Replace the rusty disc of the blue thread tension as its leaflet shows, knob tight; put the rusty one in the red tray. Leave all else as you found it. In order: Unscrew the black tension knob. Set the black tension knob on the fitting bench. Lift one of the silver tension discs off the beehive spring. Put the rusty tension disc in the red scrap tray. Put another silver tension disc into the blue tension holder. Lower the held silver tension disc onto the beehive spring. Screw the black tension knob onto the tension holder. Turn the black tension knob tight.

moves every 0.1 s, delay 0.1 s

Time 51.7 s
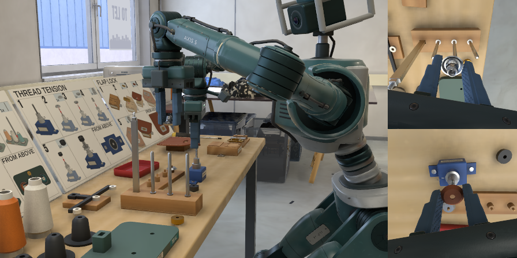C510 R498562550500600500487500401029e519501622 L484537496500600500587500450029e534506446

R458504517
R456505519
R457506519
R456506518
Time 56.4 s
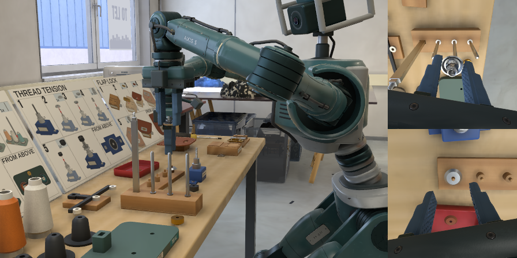C510 R482569559500600500487500401047e517508625 L484537496500600500587500450029e534506446

R501525498
R501522499
R500517500
R500510500
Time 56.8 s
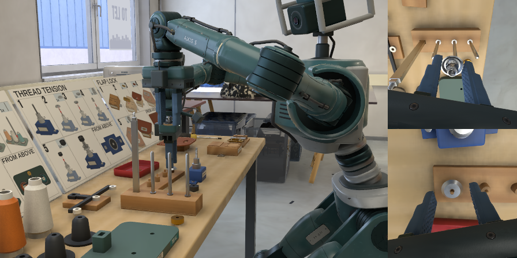C510 R482579558501600500487500401047e515513624 L484537496500600500587500450029e534506446

R500504500
hold
hold
R500500500500500500460
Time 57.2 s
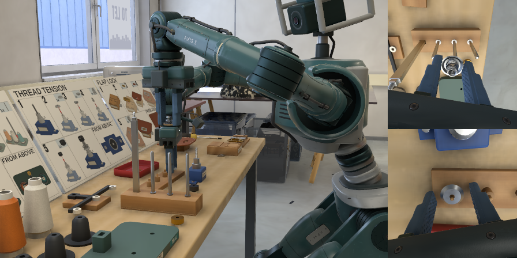C510 R482582558501600500487500401047e515514624 L484537496500600500587500450029e534506446

R500500500500500500460
R500500500500500500460
R500500500500500500465
hold
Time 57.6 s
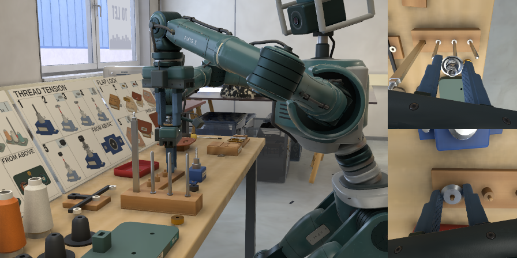C510 R482582558501600500487500401029e515514624 L484537496500600500587500450029e534506446

hold
R500495500
R500486500
R502477499
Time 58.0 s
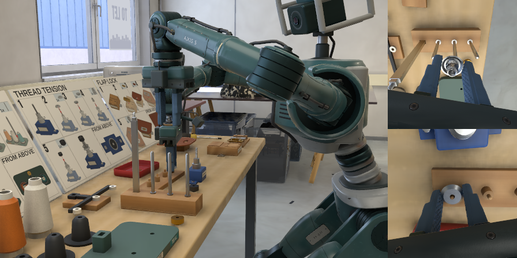C510 R482580558500600500487500401028e515514624 L484537496500600500587500450029e534506446

R505470498
R509463495
R514456493e507473497
R523462489
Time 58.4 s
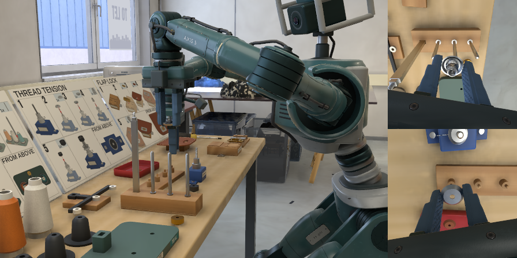C510 R485566556500600500487500401028e517507624 L484537496500600500587500450029e534506446

R534478484
R534496484
R524507488
R513509494
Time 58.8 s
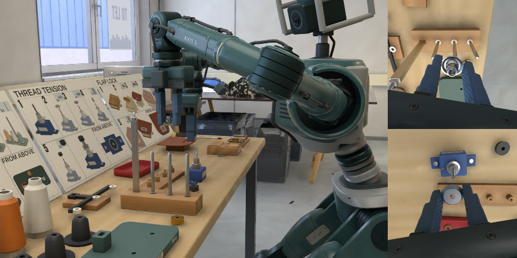C510 R498558550500600500487500401028e519499622 L484537496500600500587500450029e534506446

R505505498
hold
hold
R499507500
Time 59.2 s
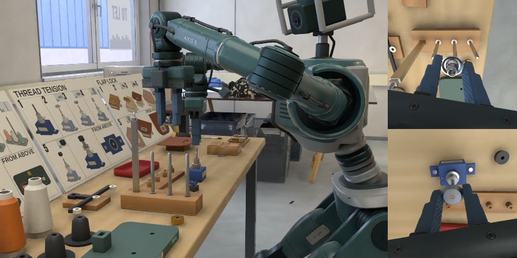C510 R500560549501600500487500401028e519500622 L484537496500600500587500450029e534506446

R499512500
R500512500
R500508500
R500507500
